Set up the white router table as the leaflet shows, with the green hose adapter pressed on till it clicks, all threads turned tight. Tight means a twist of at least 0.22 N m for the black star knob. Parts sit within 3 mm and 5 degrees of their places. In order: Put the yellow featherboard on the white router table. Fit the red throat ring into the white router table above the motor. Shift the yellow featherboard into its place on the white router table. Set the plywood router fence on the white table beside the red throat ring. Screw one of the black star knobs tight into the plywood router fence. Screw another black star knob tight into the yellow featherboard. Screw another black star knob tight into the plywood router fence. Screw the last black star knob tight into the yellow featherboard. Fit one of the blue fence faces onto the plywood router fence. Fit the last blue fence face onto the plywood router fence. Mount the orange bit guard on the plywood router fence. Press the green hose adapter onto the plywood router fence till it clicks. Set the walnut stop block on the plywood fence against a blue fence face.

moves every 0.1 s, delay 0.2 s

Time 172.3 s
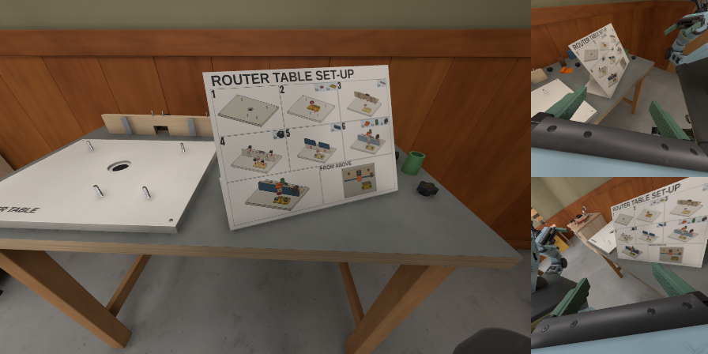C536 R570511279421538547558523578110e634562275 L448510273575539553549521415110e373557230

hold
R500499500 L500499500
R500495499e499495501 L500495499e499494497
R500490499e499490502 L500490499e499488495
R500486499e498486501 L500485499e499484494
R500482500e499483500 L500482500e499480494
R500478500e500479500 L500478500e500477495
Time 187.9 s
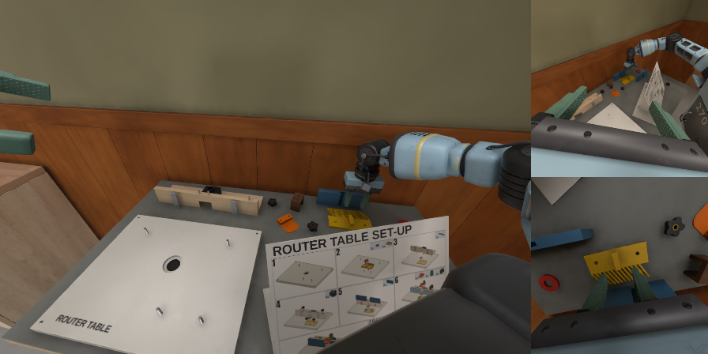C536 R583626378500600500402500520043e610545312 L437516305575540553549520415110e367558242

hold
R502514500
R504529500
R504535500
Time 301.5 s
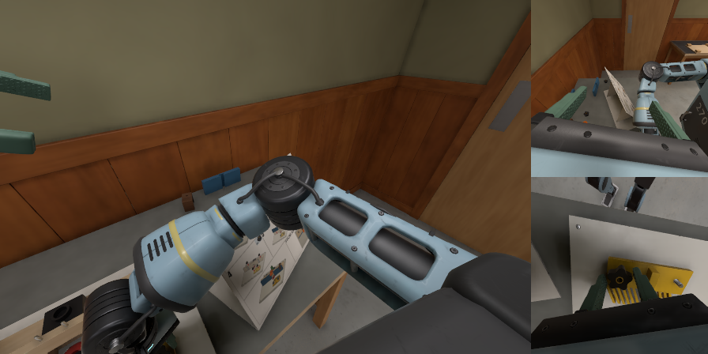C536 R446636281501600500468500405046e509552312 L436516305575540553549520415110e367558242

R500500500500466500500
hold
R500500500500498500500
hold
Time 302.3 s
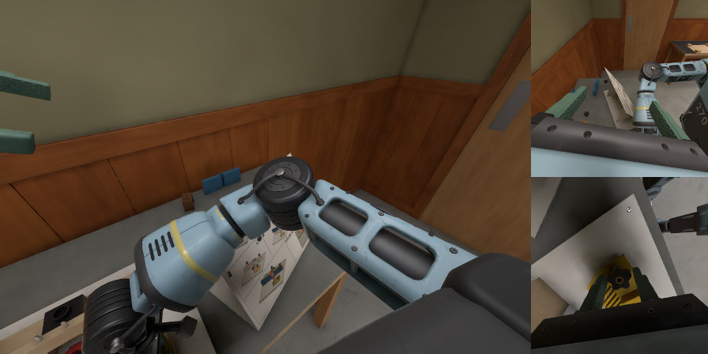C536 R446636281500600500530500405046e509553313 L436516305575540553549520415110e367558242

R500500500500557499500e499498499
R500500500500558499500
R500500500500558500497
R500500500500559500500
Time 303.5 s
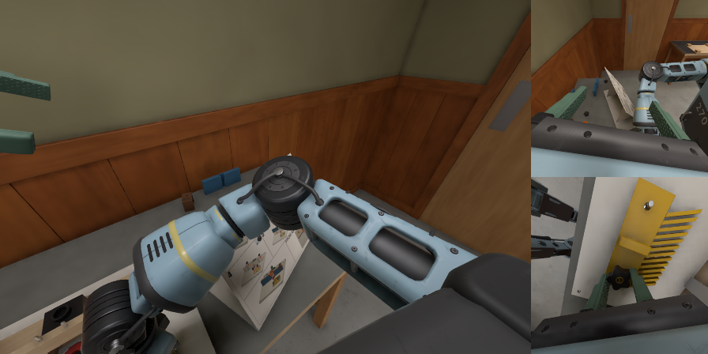C536 R446636281500600500417500556036e508552312 L436516305575540553549520415110e367558242

R500500500499559500500
R500500500500559499500
R500500500500559499500
R500500500500559500500e500498499
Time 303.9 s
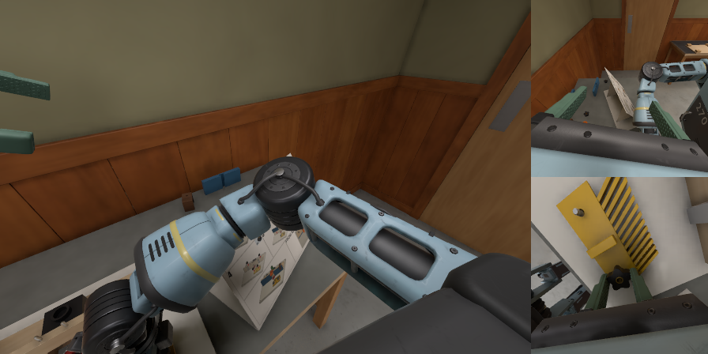C536 R446636281500600500491500600036e509553312 L437516305575540553549520415110e367558242

R500500500499559500500
R500500500499559499500
R500500500500559499500
R500500500500559500500
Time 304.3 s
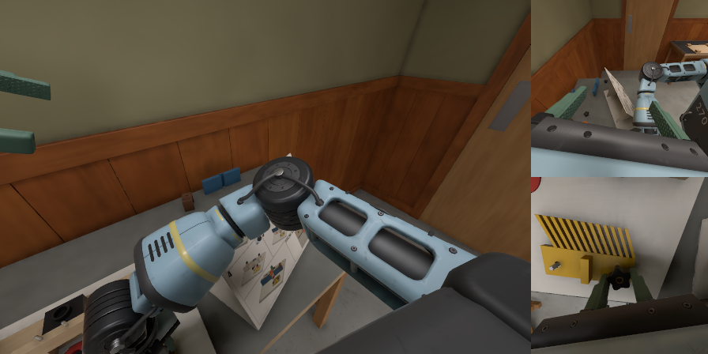C536 R446637281500600500572500569036e509553313 L436516306575539553549520415110e367558242

R500500500500559500500
R500500500500558499500e499498500
R500500500500559499500
R500500500500555499500
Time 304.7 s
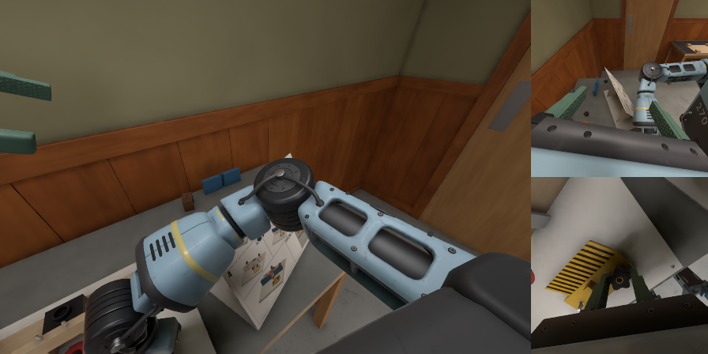C536 R446637281500600500599500488036e509553313 L436516306575540553549520415110e367558242

R500500500500534500500
hold
hold
hold
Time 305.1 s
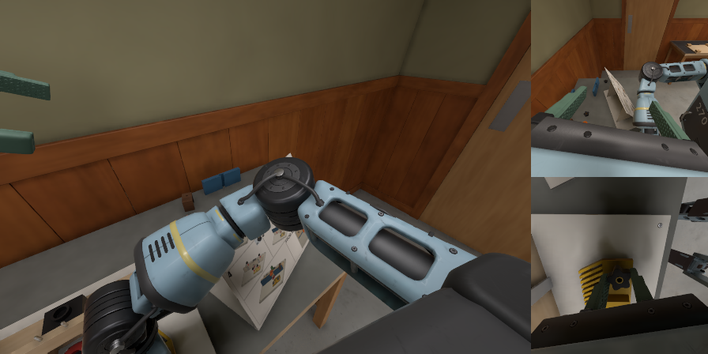C536 R446636281500600500573500431036e509553313 L436516305575540553549520415110e367558242

R500500500500476500510
R500500500500451500500
R500500500500442500500
R500500500500441500500
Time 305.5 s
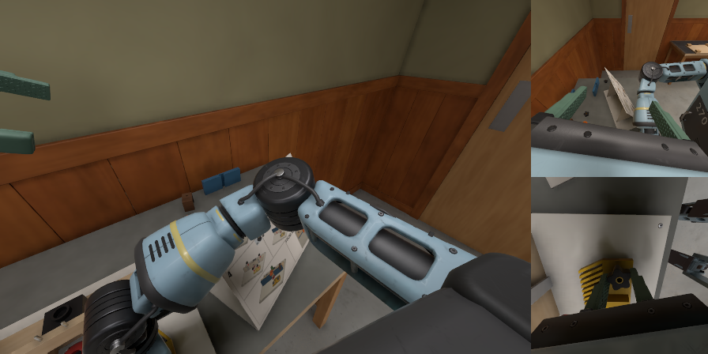C536 R446636281500600500587500451046e509553313 L436516305575540553549520415110e367558242

R500500500500442500500
R500500500500441500500
R500500500500441501500e499497499
R500500500500441501500
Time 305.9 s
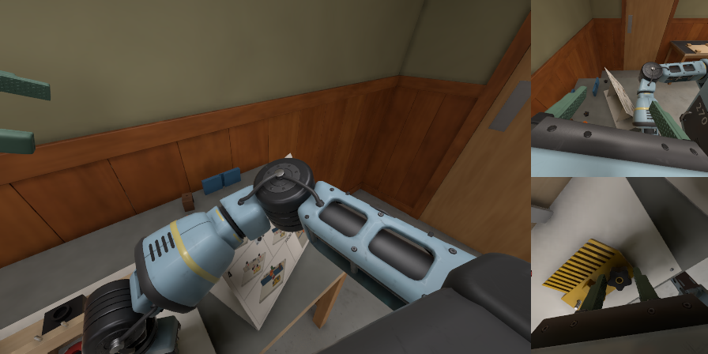C536 R446636281501600500593499537046e509553312 L436516305575540553549520415110e367558242

R500500500500442500500
R500501499500442500500
R500500500500441501500
R500500500500442501500
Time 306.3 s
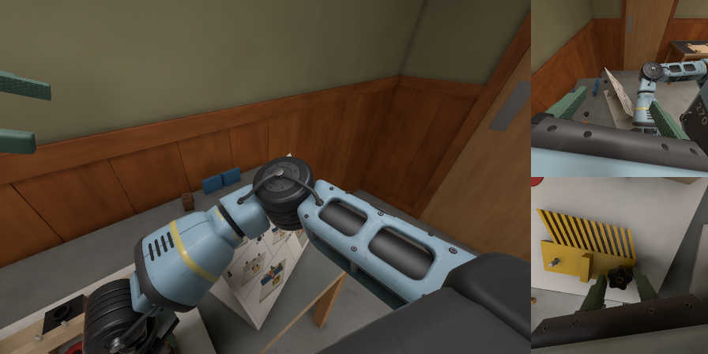C536 R446637281501600500530500596046e509553312 L436516306575540553549520415110e367558242

R500500500500442500500
R500500500500441500500
R500500500500441500500
R500500500500441501500e499496500
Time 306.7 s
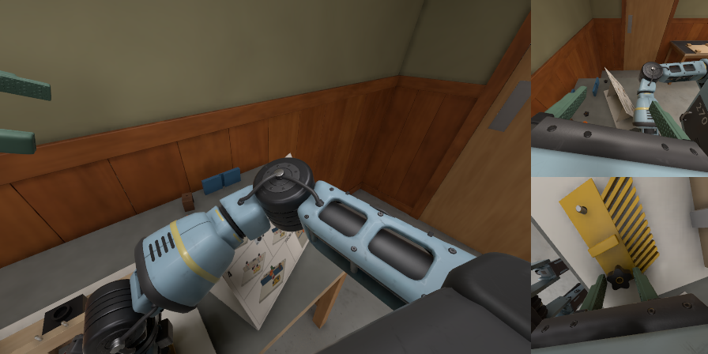C536 R446637281501600500445501584046e509553313 L436516306575540553549520415110e367558242

R500499500500441501500
R500500500500440500500
R500500500500441500500
R500500500500441500500
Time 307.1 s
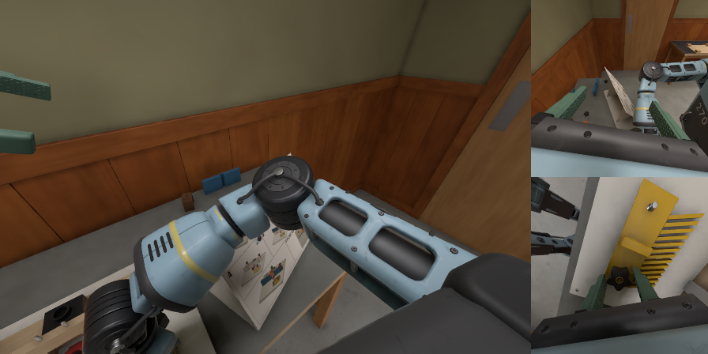C536 R446636281500600500400500510046e509552312 L436516305575540553549520415110e367558242

R500500500500441501500
R500500500500442501500
R500500500500442500500
R500500500500441500500
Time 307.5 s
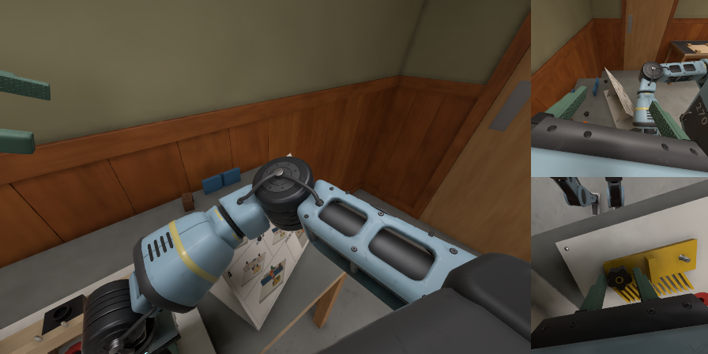C536 R446636281500600500430500428046e509553313 L436516305575540553549520415110e367558242

R500500500500441500500
R500500500500445500500e499497499
R500500500500466501500
hold
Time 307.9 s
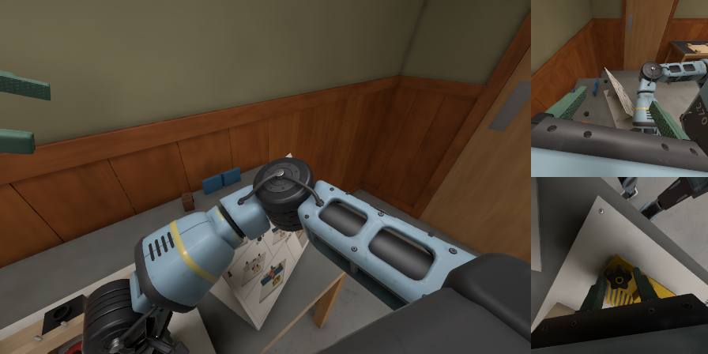C536 R446636281501600499511499401046e509553312 L436516305575540553549520415110e367558242

R500500500500498500500
R500500500
hold
R500500500500505500488
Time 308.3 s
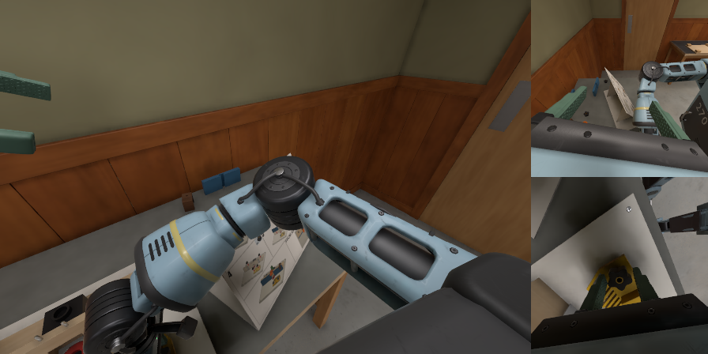C536 R446636281500600499531499405046e509552312 L436516305575540553549520415110e367558242

R500500500500525500500
R500500500500547499500
R500500500500557499500
R500500500500558500500
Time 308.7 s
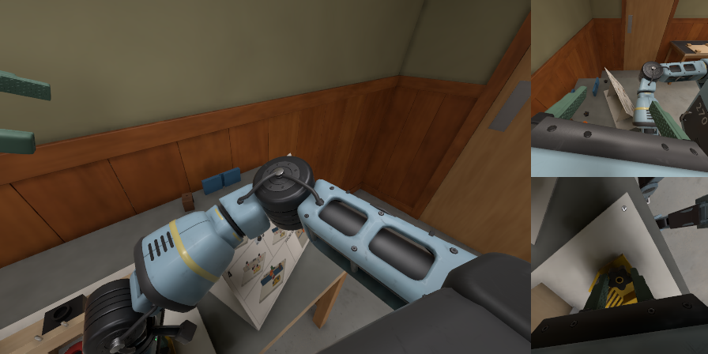C536 R446636281500600500505500400037e509552312 L436516305575540553549520415110e367558242

R500500500500559500496
R500500500500559499500
R500500500500559499500e499498499
R500500500500559499500
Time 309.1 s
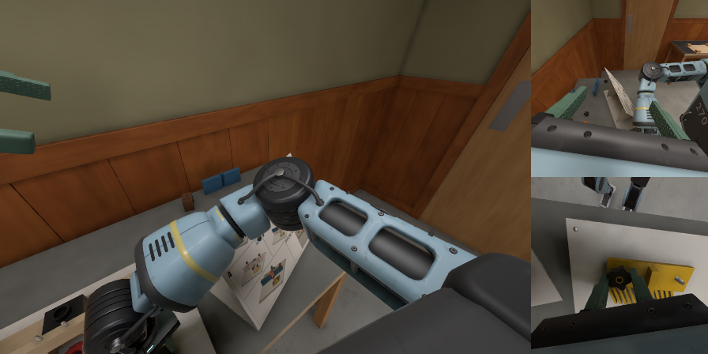C536 R446636281500600500426500432037e509553313 L436516305575540553549520415110e367558242

R500500500500559499500
R500500500500559499500
R500500500500559499500
R500500500500559499500
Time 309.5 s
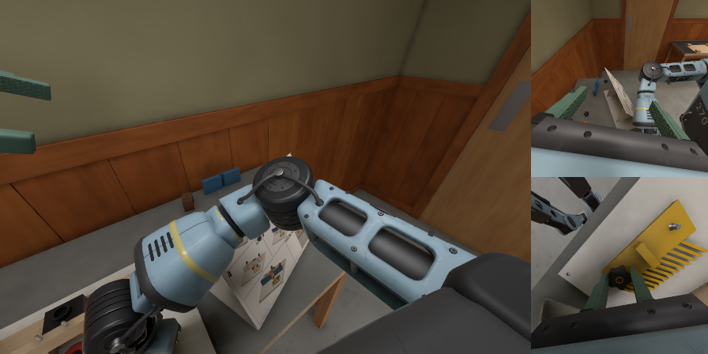C536 R446637281500600500401500515037e509553313 L436516306575540553549520415110e367558242

R500500500500559500500
R500500500499559500500e500498500
R500500500499558500500
R500500500500559499500
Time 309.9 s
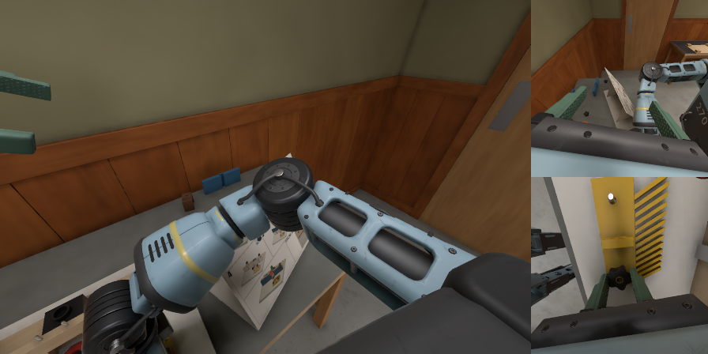C536 R446637281500600500449500586037e509553313 L436516306575540553549520415110e367558242

R500500500499559499500
R500500500499559500500
R500500500500558500500
R500500500500559500500
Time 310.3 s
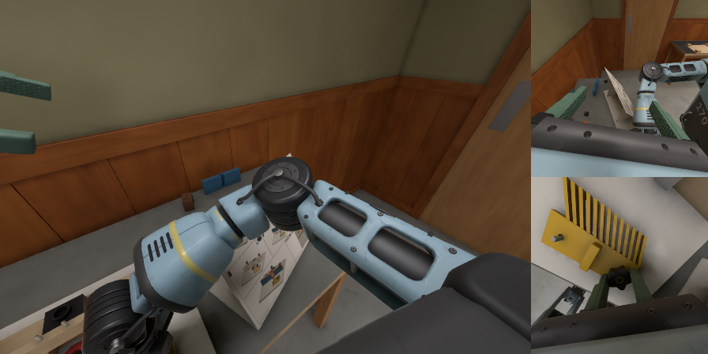C536 R446637281501600500535500594036e509553312 L436516306575540553549520415110e367558242

R500500500500559500500
R500500500500559500500
R500500500500559500500e499498500
R500500500500559499500
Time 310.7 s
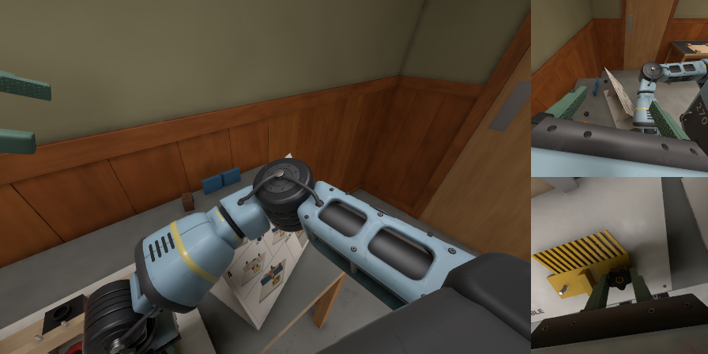C536 R446637281500600500595500532036e509553313 L436516306575540553549520415110e367558242

R500500500499559499500
R500500500499555500500
R500500500500534499500
R500500500500512499500
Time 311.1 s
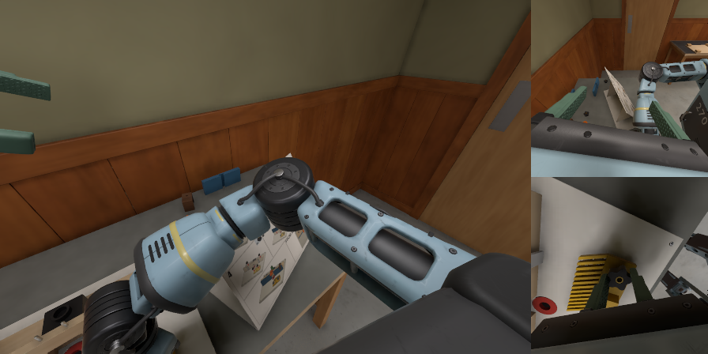C536 R446637281500600500585500447036e509553313 L436516305575540553549520415110e367558242

hold
R500500500499500500500
hold
R500500500500496500510
R500500500500475500500
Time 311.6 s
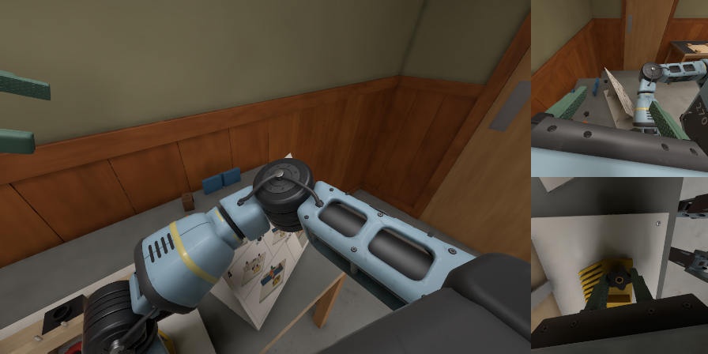C536 R446637281500600500573500431036e509553313 L436516305575540553549520415110e367558242

R500500500499453500500
R500500500499444500500
R500500500500441500500
R500500500500441501500
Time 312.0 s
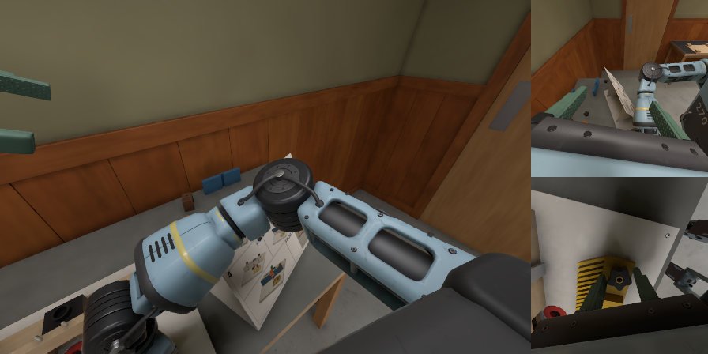C536 R446637281500600500596499472046e509554313 L436516305575540553549520415110e367558242

R500500500500442501500e499496499
R500500500500441501500
R500500500500441500500
R500501500500441500500
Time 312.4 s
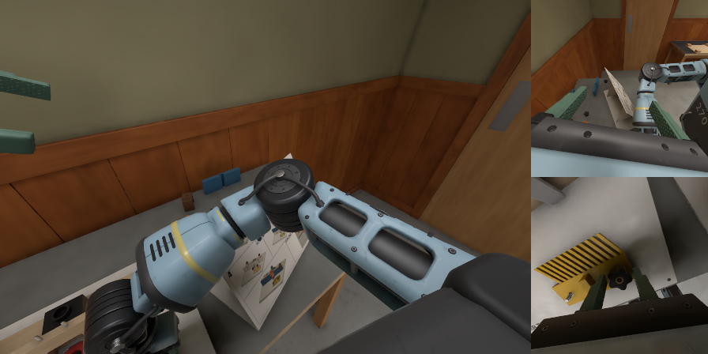C536 R446637281500600500583500556046e509553312 L436516305575540553549520415110e367558242

R500500500500441501500
R500500500500441501500
R500500500500441500500
R500500500500441500500
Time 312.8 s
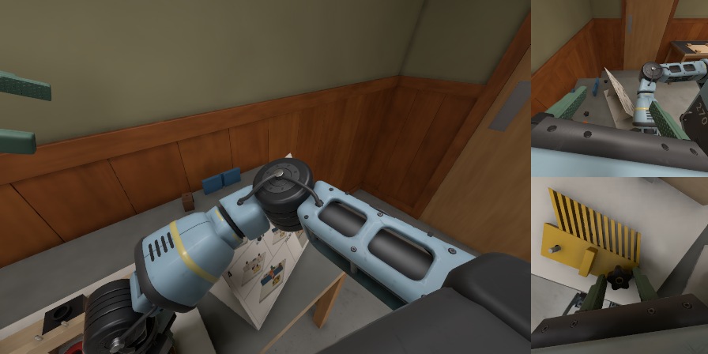C536 R446637281500600499508501600046e509553313 L436516306575540553549520415110e367558242

R500500500500442501500
R500500500500442501500e499496500
R500500500500441501500
R500500500500441500500
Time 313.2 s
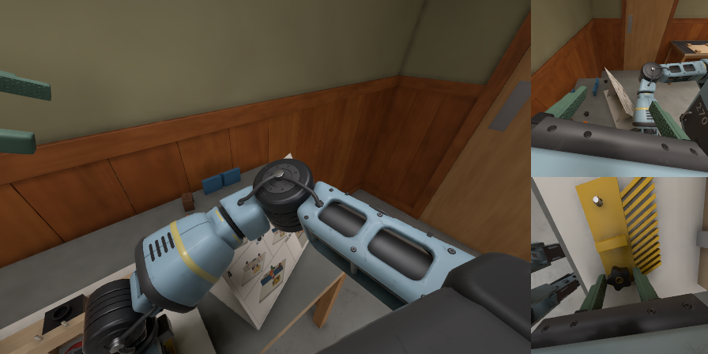C536 R446637281500600499428501569046e509553313 L436516306575540553549520415110e367558242

R500500500500442500500
R500500499500441500500
R500500500500441501500
R500500500500442501500
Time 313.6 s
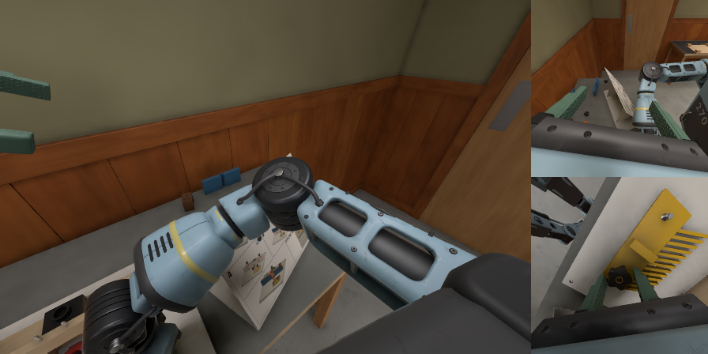C536 R446637281501600500401500487046e509553312 L436516305575540553549520415110e367558242

R500500500500442500500
R500500500500441500500
R500500500500441500500e499497499
R500500500500441501500
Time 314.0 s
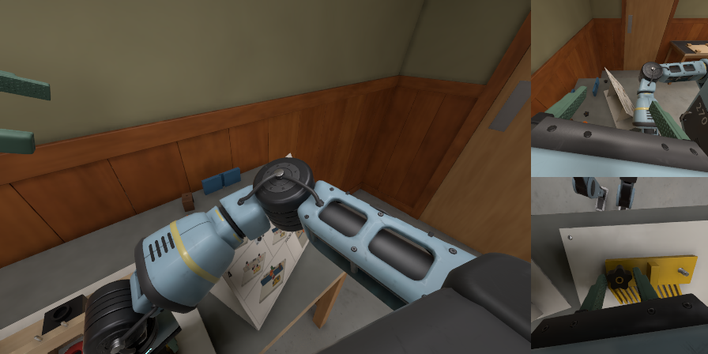C536 R446637281500600500447500415046e509553312 L436516305575540553549520415110e367558242

R500500500500445501500
R500500500500466500500
R500500500500488500500
hold
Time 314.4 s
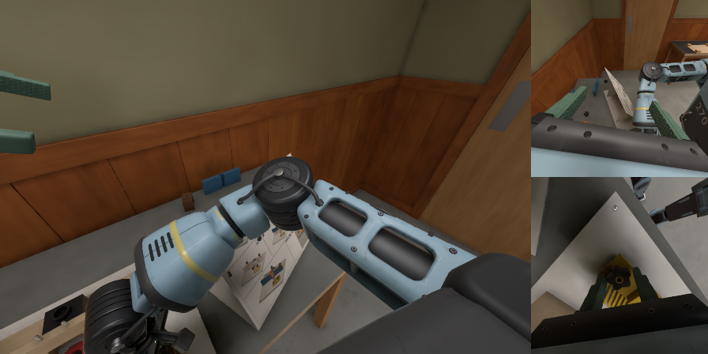C536 R446637281500600499526499403046e509553312 L436516305575540553549520415110e367558242

hold
R500500500500525500488
R500500500500549500500
R500500500500558499500
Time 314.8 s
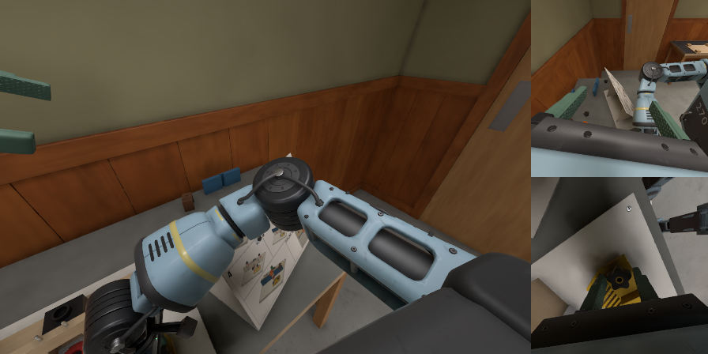C536 R446637281500600499526499403046e509553313 L436516305575540553549520415110e367558242

R500500500500559499500
R500500500500559499500e499497499
R500500500500559500495
R500500500500559499500
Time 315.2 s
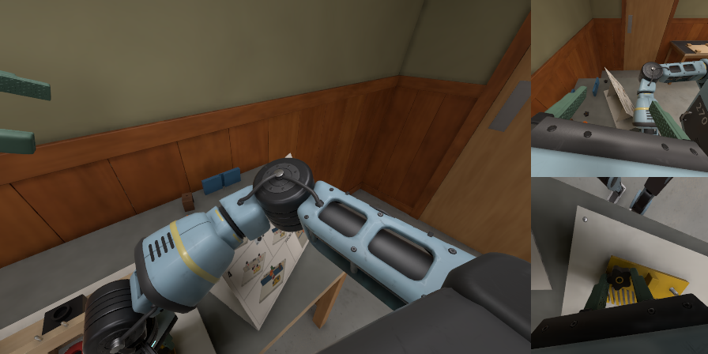C536 R446637281500600500443500418037e509553312 L436516305575540553549520415110e367558242

R500500500500559499500
R500500500500558499500
R500500500500559499500
R500500500500559499500
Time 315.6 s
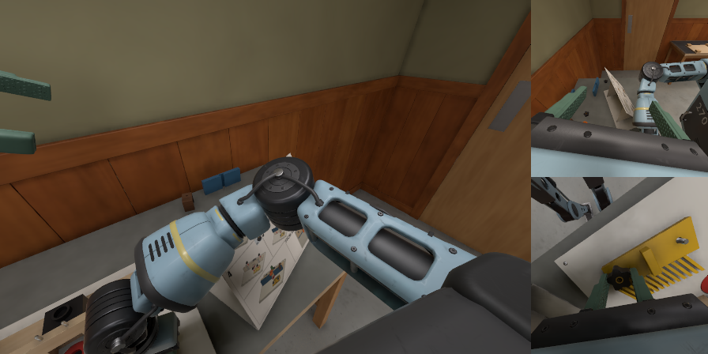C536 R446637281500600500400500493037e509553313 L436516306575540553549520415110e367558242

R500500500500559499500
R500500500500559499500
R500500500499558499500e499498499
R500500500499558499500
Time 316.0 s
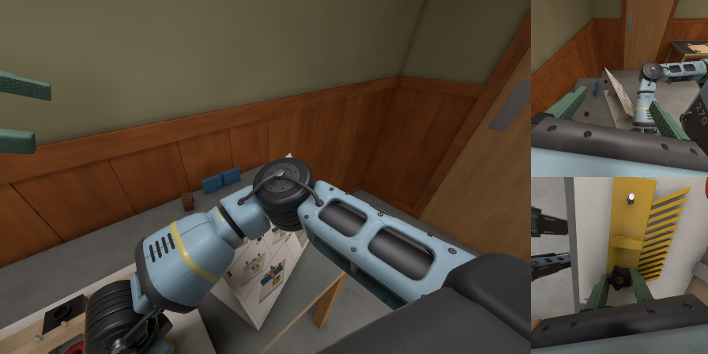C536 R446637281500600500432500573037e509553313 L436516306575540553549520415110e367558242

R500500500499559499500
R500500500499559500500
R500500500499559500500
R500500500499559500500
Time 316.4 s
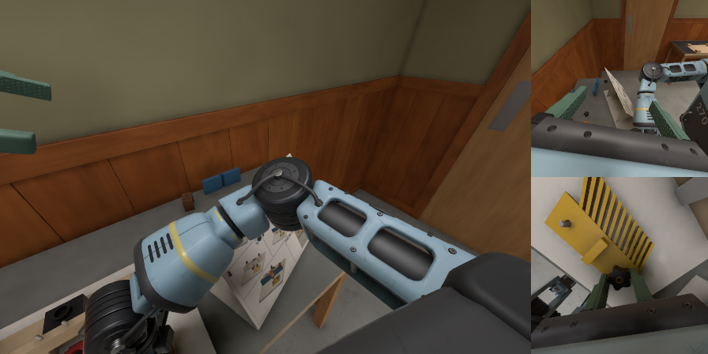C536 R446637281500600500513500599037e508553312 L436516306575540553549520415110e367558242

R500500500499559500500
R500500500500559500500
R500500500500559500500
R500500500499559500500e500499500
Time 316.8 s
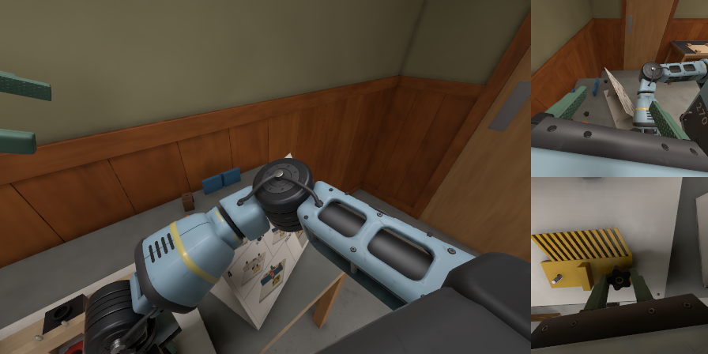C536 R446637281500600500586500552037e509554313 L436516306575540553549520415110e367558242

R500500500499559500500
R500500500500558499500
R500500500500554499500
R500500500500535499500
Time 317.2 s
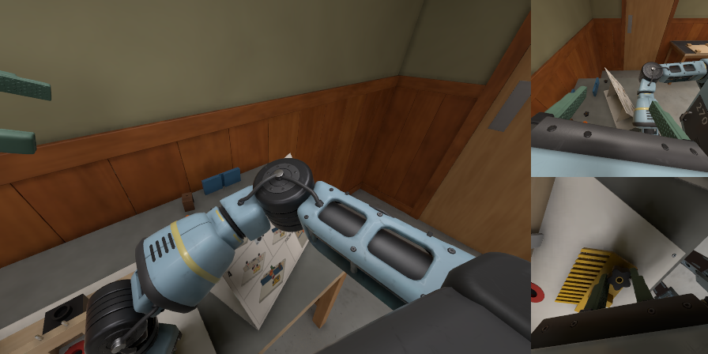C536 R446637281500600500594500467037e509554313 L436516306575540553549520415110e367558242

hold
hold
hold
R500500500500476500510
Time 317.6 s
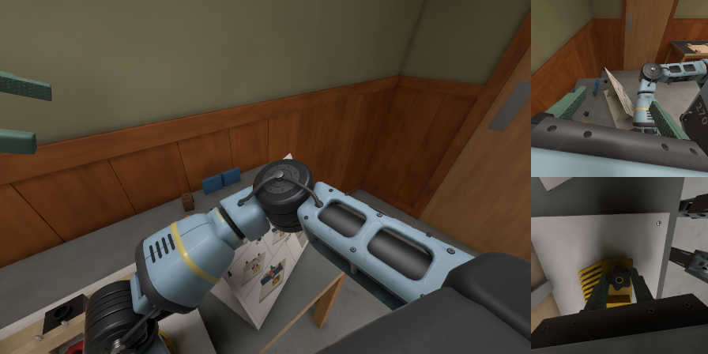C536 R446637281500600500573500431037e509554313 L436517306575540553549520415110e367558242

R500500500500451500500
R500500500500442500500
R500500500500443500500
R500500500500442500500
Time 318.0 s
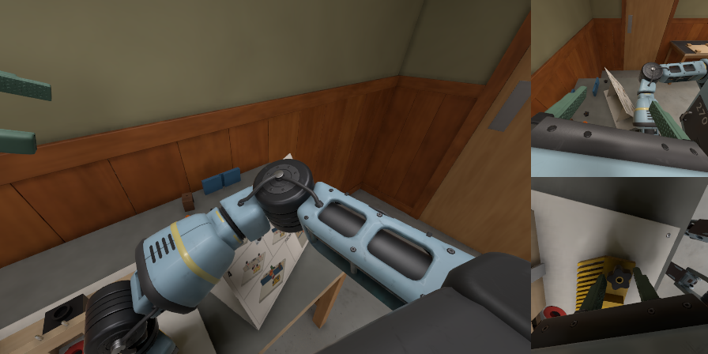C536 R446637281500600500596500471047e509554313 L436517306575540553549520415110e367558242

R500500500500441500500
R500500500500441500500
R500500500500442500500e499496500
R500500500500442501500
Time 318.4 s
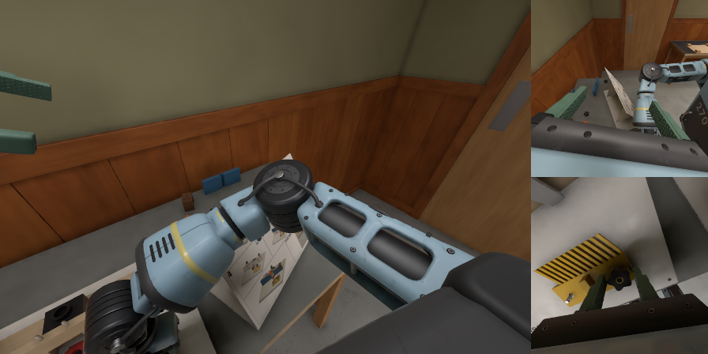C536 R446637281500600500583500556047e509554313 L436517306575540553549520415110e367558242

R500500500500441501500
R500500500500442500500
R500500500500442500500
R500500500500442500500
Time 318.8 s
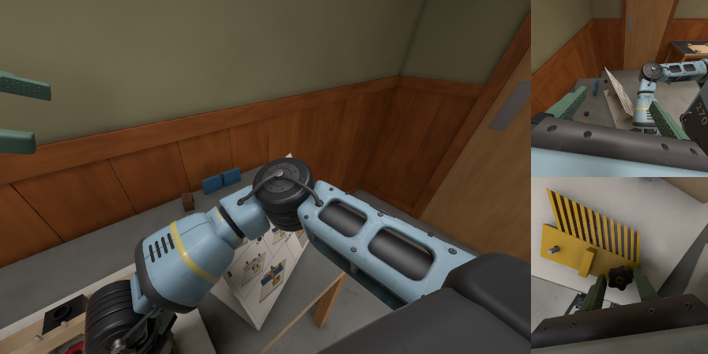C536 R446637281500600500510500600047e509553312 L436516305575540553549520415110e367558242

R500500500500442501500
R500500500500442501500
R500500500500442500500
R500500500500442500500e498497499
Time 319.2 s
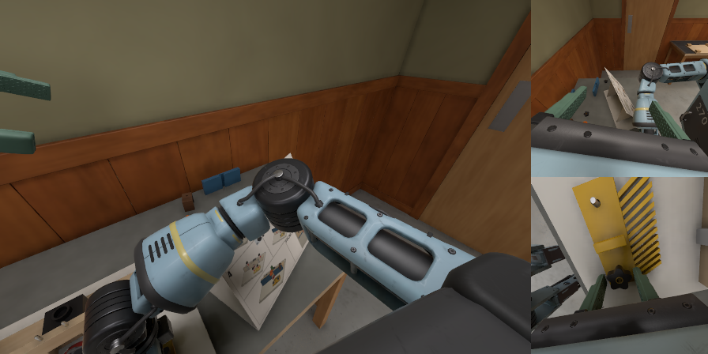C536 R446637281500600500430500571047e509553313 L436516305575540553549520415110e367558242

R500500500500441500500
R500500500500441500500
R500500500500441501500
R500500500500442501500
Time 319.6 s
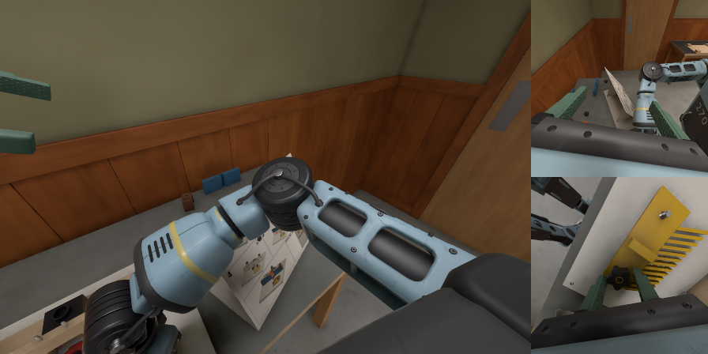C536 R446637281501600500400501491047e508553312 L436516305575540553549520415110e367558242

R500500500500443500500
R500500500500442500500
R500500500500441500500
R500500500500442500500
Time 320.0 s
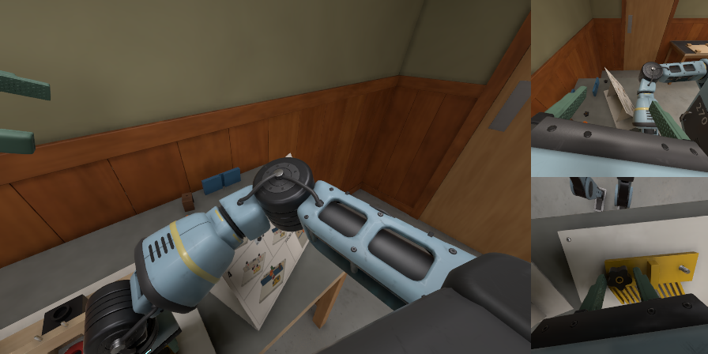C536 R446637281500600500443500418047e509553312 L436516305575540553549520415110e367558242

R500500500500446501500e499496499
R500500500500466501500
R500500500500488500500
hold
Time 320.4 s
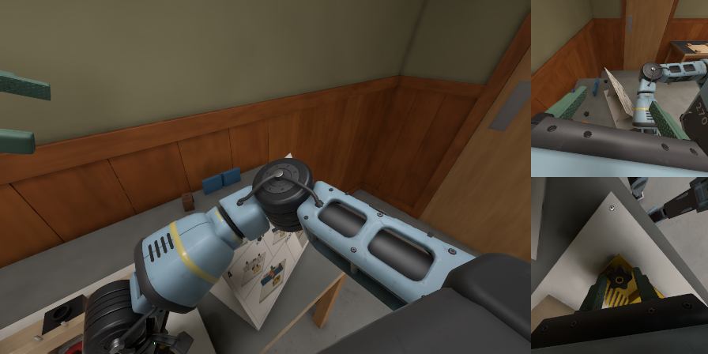C536 R446637281500600500521500402047e509552312 L436516305575540553549520415110e367558242

hold
R500500500500524500486
R500500500500547500500
R500500500500555500500
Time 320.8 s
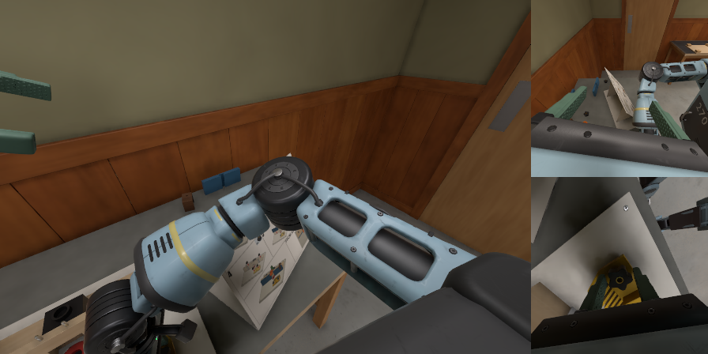C536 R446637281500600499521499402047e508552312 L436516306575540553549520415110e367558242

R500500500500555499500
R500500500500555499500
R500500500500555499494
R500500500500555500500
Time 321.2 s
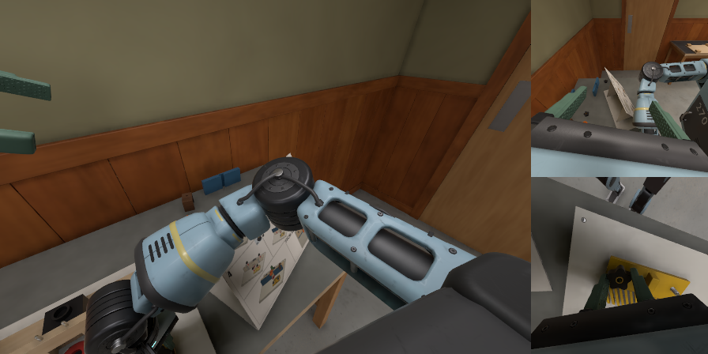C536 R446637281500600500443500418038e509553312 L436516306575540553549520415110e367558242

R500500500500555499500
R500500500500555499500
R500500500500556499500
R500500500500556499500e499497499
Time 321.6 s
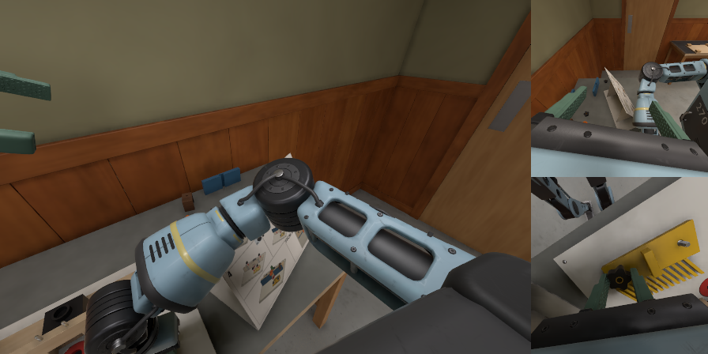C536 R446637281500600500401500487038e509553313 L436516306575540553549520415110e367558242

R500500500500556499500
R500500500500556499500
R500500500499555499500
R500500500499555499500
